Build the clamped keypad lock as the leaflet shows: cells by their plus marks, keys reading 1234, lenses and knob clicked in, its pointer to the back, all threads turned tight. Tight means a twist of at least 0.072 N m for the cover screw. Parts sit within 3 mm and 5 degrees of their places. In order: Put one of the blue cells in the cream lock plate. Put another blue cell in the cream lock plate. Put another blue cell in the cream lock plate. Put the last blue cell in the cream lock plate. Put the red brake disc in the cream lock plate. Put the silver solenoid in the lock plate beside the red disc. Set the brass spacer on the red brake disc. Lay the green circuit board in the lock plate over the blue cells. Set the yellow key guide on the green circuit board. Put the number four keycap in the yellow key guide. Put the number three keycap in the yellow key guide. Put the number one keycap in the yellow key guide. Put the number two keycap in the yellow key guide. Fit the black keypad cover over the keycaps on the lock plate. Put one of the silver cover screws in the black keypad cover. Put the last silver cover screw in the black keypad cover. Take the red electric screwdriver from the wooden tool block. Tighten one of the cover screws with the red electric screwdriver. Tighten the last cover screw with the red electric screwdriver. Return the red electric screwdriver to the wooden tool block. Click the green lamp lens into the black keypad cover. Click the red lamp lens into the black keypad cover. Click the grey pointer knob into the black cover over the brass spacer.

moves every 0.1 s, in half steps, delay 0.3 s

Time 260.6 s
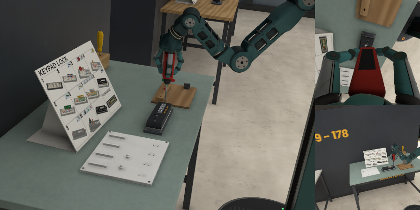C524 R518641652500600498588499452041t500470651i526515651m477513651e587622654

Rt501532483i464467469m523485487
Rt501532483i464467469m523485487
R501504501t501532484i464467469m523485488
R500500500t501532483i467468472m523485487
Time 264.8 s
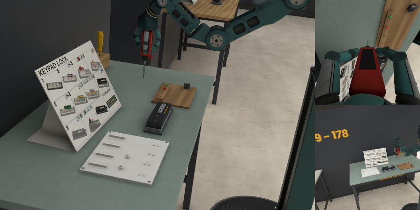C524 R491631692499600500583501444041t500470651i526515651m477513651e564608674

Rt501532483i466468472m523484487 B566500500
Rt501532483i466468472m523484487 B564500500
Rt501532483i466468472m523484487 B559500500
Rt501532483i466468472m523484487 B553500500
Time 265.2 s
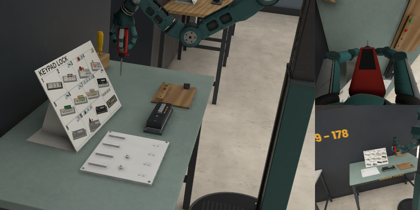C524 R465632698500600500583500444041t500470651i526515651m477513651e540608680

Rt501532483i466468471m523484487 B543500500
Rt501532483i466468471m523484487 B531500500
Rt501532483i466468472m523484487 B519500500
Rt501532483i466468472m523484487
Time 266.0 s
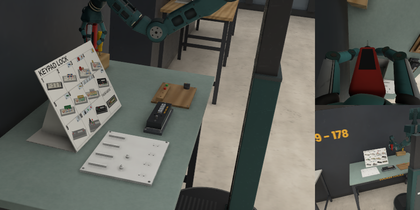C524 R434632704500600500583500444041t500470651i526515651m477513651e506608687

Rt501532483i466468472m523484487
Rt501532483i466468472m523484487
Rt501532483i466468472m523484487
Rt501532483i466468472m523484487
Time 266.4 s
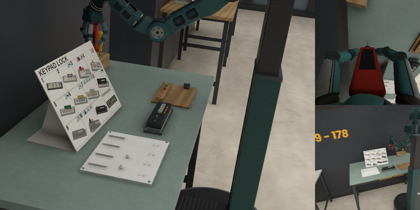C524 R435632704500600500583500444041t500470651i526515651m477513651e506608687

Rt501532483i466468472m523484487
Rt501532483i466468472m523484487
R499498507t501532483i466468472m523484487
R499496516500502500500t501532483i466468472m523484487
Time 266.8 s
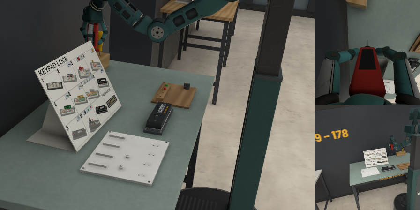C524 R435632704500600500583500444041t500470651i526515651m477513651e506608687

R497492541500506500500t501532483i466468471m523484486
R495488572499508501500t501532483i466468471m523484486
R491486602497512500500t501532483i466468471m523484486
R490486620497512500500t501532484i466468472m523484487
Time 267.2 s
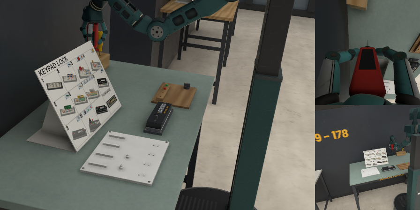C524 R434632706500600500582500443041t500470651i526515651m477513651e506608688

R487482626499512501500t501532483i466468472m523484487
R489482625499512501500t501532483i466468471m523484486
R491484608499510501500t501532483i466468471m523484486
R494490585501508501500t501532483i466468471m523484486
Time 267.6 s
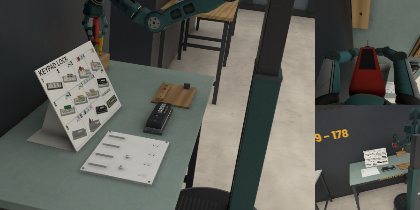C524 R432630729500600498577499437041t500470651i526515651m477513651e504601699

R494504552501506501500t501532483i466468471m523484486
R496520524t501532483i466468471m523484486
R499522504t501532483i466468471m523484486
Rt501532483i466468471m523484486
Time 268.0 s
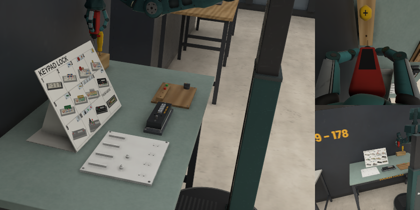C524 R431628750500600497573498431041t500470651i526515651m477513651e501588712

Rt501532483i466468472m523484487
Rt501532483i466468472m523484487
Rt501532483i466468472m523484487
R501498501t501532483i466468471m523484486
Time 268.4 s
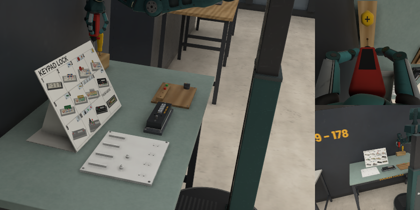C524 R430631751500600497572498431041t500470651i526515651m477513651e502587713

Rt501532483i466468471m523484486
Rt501532483i466468472m523484487
Rt501532483i466468472m523484487
Rt501532483i466468472m523484487
Rt501532483i466468471m523484486
R500500500t501532483i466468471m523484486
R500504500t501532483i466468471m523484486
R500508500t501532483i466468472m523484487
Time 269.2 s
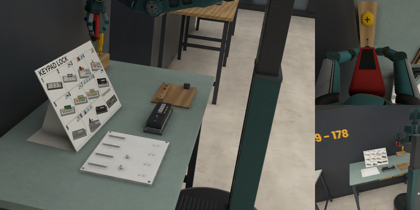C524 R430631751499600497572499431041t500470651i526515651m477513651e502588713

R500512500t501532483i466468472m523484487
R500516500t501532483i466468471m523484486
R500520500t501532483i466468471m523484486
R500530500t501532483i466468471m523484486
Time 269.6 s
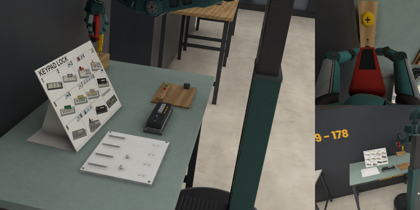C524 R430633751499600497572499431041t500470651i526515651m477513651e502588713

R500542500t501532484i466468472m523484487
R501548499t501532483i466468471m523484486
R501550499t501532483i466468471m523484486
R501540499t501532483i466468471m523484486
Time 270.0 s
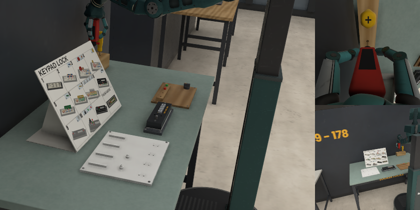C524 R430639752500600497572499431041t500470651i526515651m477513651e502589713

R500524500t501532483i466468471m523484486
R500510500t501532484i466468472m523484487
Rt501532484i466468472m523484487
Rt501532483i466468472m523484486
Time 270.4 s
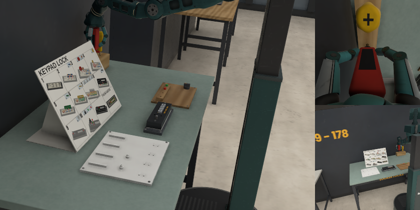C524 R430649751500600497572499431041t500470651i526515651m477513651e503590712

Rt501532483i466468472m523484487
Rt501532483i466468472m523484487
Rt501532483i466468472m523484487
Rt501530485i465472473m521485488
Rt501514495i483487492m510493496
Rt500499500i500500501m500500501
R500498500i501500500m499500500
Rt500499500i501500500m499501500
Rt500499499i501500499m498501499
